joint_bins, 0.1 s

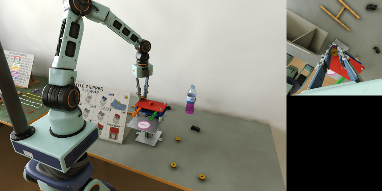R joints -8 23 -37 111 18 52 92, 436 -167 239, 0 1 -100, 76 -65 0, 24. Torso joints 373. Base. Camera -457 -562 743, 81 35 -46, 40 -92 0

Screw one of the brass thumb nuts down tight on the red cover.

121 131 118 128 134 130 167 28 128 128 128 128
